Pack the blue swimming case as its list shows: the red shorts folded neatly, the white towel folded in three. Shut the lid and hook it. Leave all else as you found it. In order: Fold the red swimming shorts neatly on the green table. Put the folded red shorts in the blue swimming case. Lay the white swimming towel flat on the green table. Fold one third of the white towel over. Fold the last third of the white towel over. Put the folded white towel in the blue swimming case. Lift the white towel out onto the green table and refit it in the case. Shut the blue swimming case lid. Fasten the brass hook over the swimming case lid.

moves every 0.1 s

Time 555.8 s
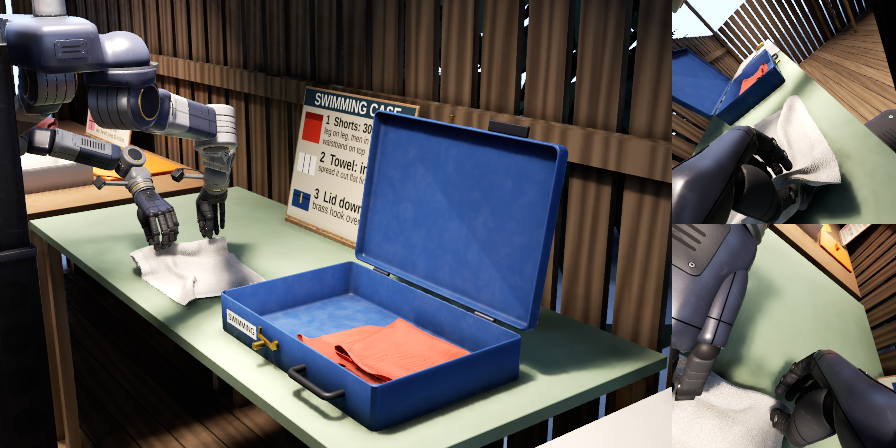C516 R416663789504599491462510592016t516535623i521565625m504566625r487565622l471567611e435580700 L386664767511598486441518579018t516466623i521434625m504432625r487433622l471432610e301593769

R497499500502500501500t500487500m500508500r500509499l501509499 L498500502502500502500t499514501i500492500m500493500l501491499
R499499500502499501500i500502500l501506499 L498499501502500501500t500504500i500498500
R498498500502499501500 L498498500503500501500
R498494500503499501500 L497494500503500502500t500498500
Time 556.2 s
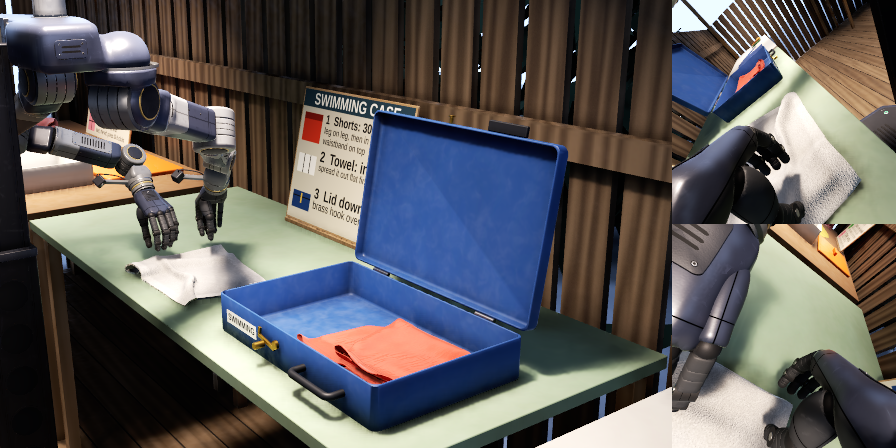C516 R415663790503600493461507592046t515516624i521577626m504577625r487578622l473579609e435580699 L385664768508599489440514579048t515485624i521422625m504422625r487423622l472420609e301592770

R498489500503499501500l500501500 L497490501502500502500
R498486499503500501500 L498486500502500502500
R498485498503500501500 L498485500503500502500
R500486498503499501500 L499486500
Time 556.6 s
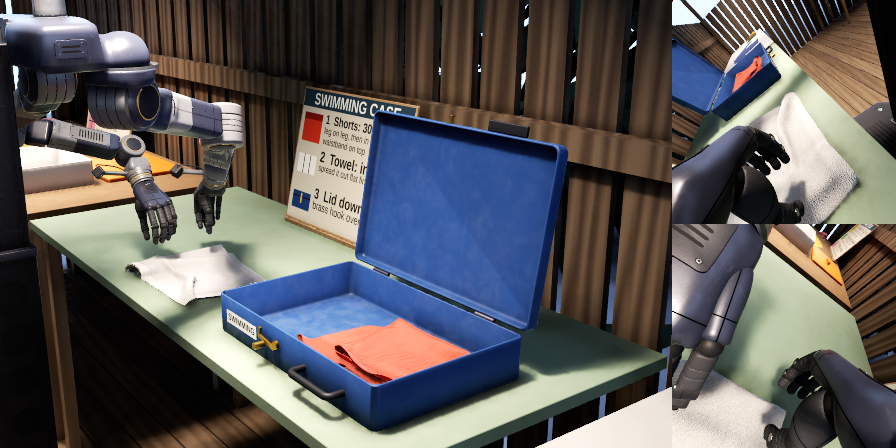C516 R414658791501600498460502592046t515516624i521577626m504577625r487578622l473580609e440578698 L384659769505600493440509580046t515484625i521422625m504422625r487423622l472420609e299588771

R500488497502499501500 L500488498502500501500e499490505
R502491493502499501500 L502491493502500502500
R507494487502500501500 L505493487502500502500
R512495479502500501500 L509494478502500501500
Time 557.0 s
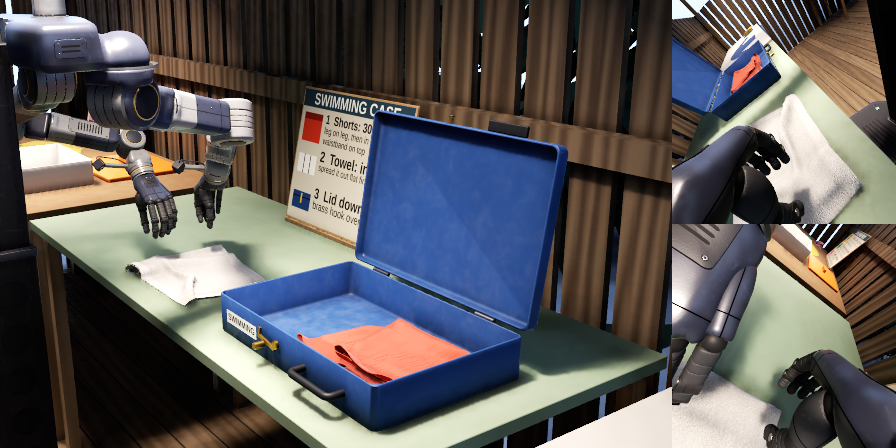C516 R416654789500600501459499591046t515516624i521577626m504577625r487578622l473580609e447575695 L385655767503600495440505580046t515484625i521422625m504422625r487423622l472420609e299585773

R515495472 L513495471502500501500
R518496466501499501500 L515495465
R520496463 L516495462501500501500e513502509
R520497462501500501500 L517496461502500501500e517502511
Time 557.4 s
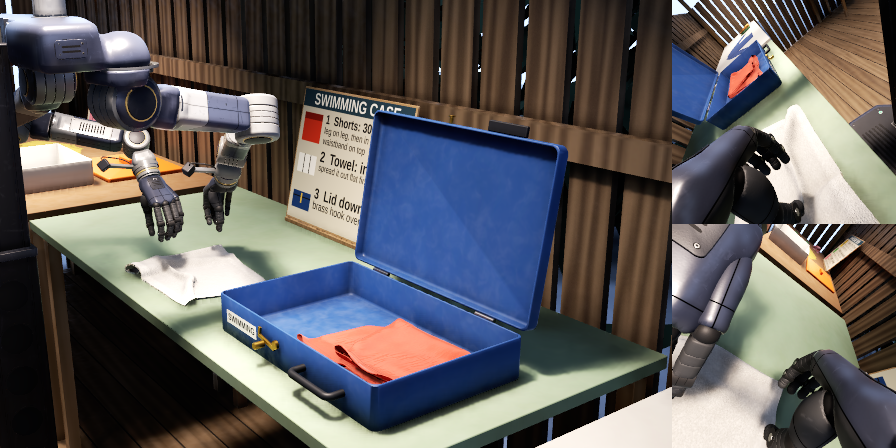C516 R424653775499600503458496591046t515516624i521577626m504577625r487578622l473580609e461572683 L391653753501600498440503580046t515484625i521422625m504422625r487423622l472420609e303586775

R520498463 L517497461e521505511
R519498465501499500500 L516498464501500500500
R517500467 L515500467501500501500
R516502470501499501500 L514502469501500501500
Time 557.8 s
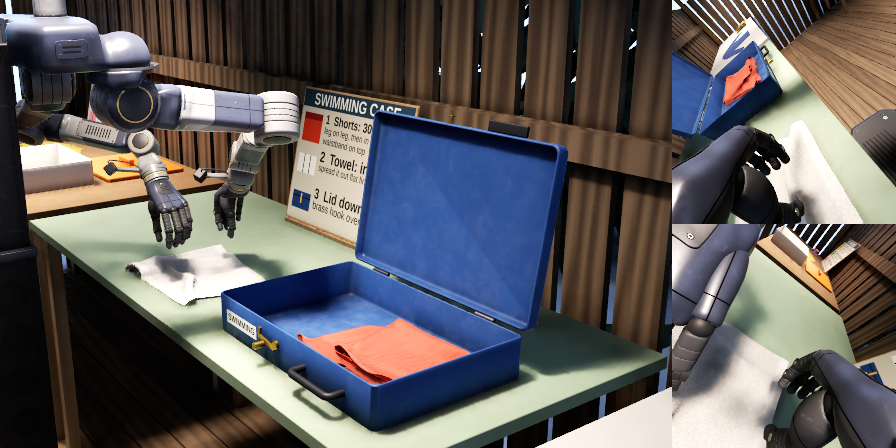C516 R432652762498600505458495590046t515516624i521577626m504577625r487578622l473580609e471569669 L398652739500600500440500580046t515484625i521422625m504422625r487423622l472420609e312589780

R516504471 L513504470501500500500
R515507471 L513506471501500500500
R515509472500500501500 L513509471501500501500
R515512472501500501500 L513512472502500501500
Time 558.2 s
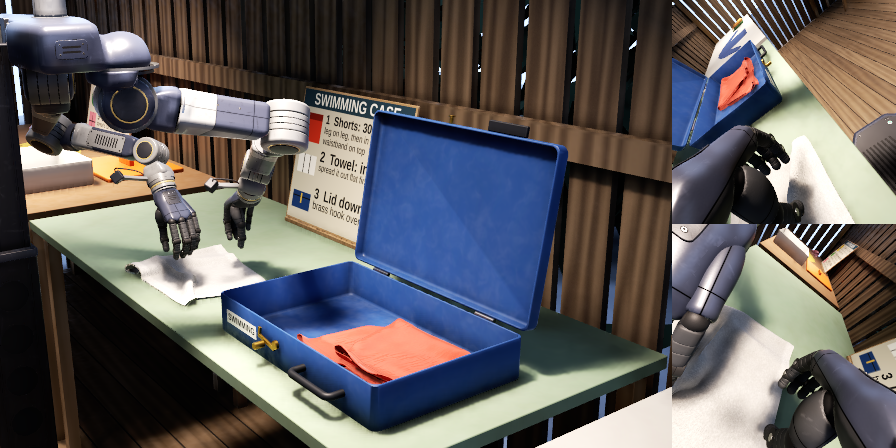C516 R440655748497600506457493590046t515516624i521577626m504577625r487578622l473580609e475572656 L405655725498600501440498580046t515484625i521422625m504422625r487423622l472420609e324596781

R514514472501499500500e501521468 L513514472
R514516472e499521469 L513516471501500500500
R514518473e497519471 L513518472
R515520473501500501500e495520472 L513520473501500500500
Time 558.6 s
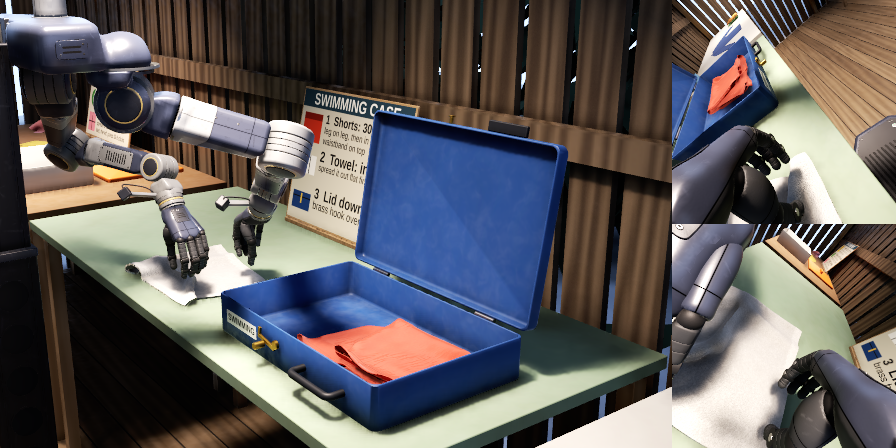C516 R447663736497600507456492590046t515516624i521577626m504577625r487578622l473580609e476581642 L411663713497600503440496580046t515484625i521422625m504422625r487423622l472420609e335605776

R514519475e493519474 L512519475
R508511485e495512485 L507511484
R502503495
L499500500500500500500
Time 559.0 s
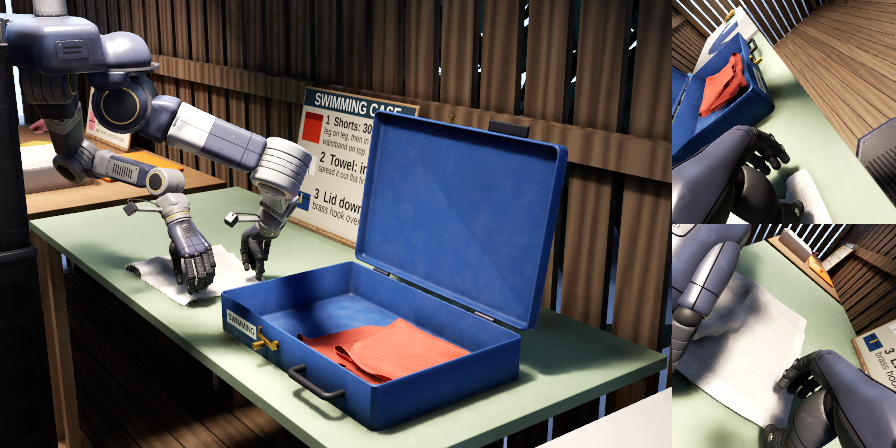C516 R451668729496600508457491590046t515516624i521577626m504577625r487578622l473580609e474586634 L415668706497600504440495580046t515484625i521422625m504422625r487423622l472420609e340611771

hold
hold
hold
hold
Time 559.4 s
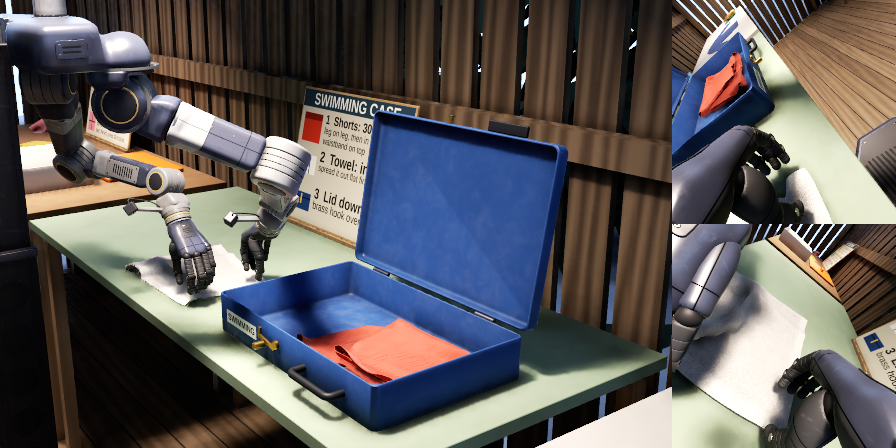C516 R451668729496600508457491590046t515516624i521577626m504577625r487578622l473580609e474586634 L415668706497600504440495580046t515484625i521422625m504422625r487423622l472420609e340611771

R500499499
hold
R500499500
hold
